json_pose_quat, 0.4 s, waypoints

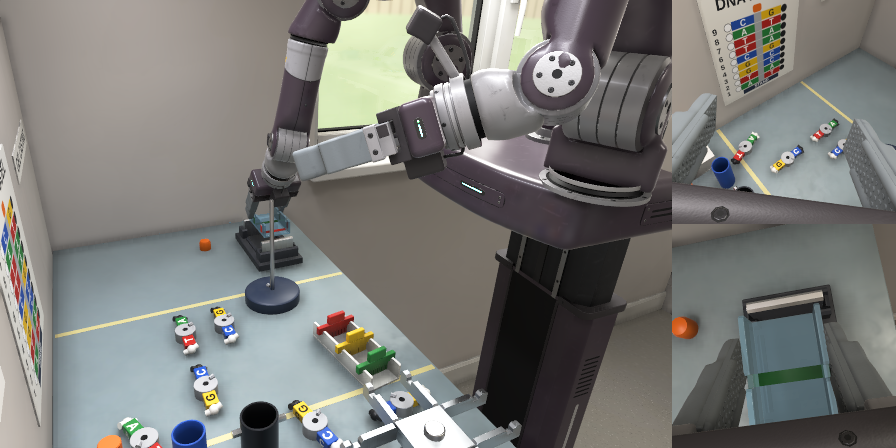R 334 -376 103, 5 -59 -81, -100 -8 -1, 57. L 410 147 385, 73 -55 -40, -64 -75 -13, 94. Base. Camera 601 608 537, -37 -83 -42, -92 39 4
{"right": {"position": [0.334, -0.376, 0.103], "rotation": [0.208, 0.698, -0.645, 0.230], "gripper": 0.057}, "left": {"position": [0.410, 0.147, 0.385], "rotation": [0.135, 0.772, -0.323, 0.531], "gripper": 0.094}, "base": [0.000, 0.000, 0.000]}

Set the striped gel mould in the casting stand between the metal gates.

{"right": {"position": [0.333, -0.383, 0.099], "gripper": 0.049}}
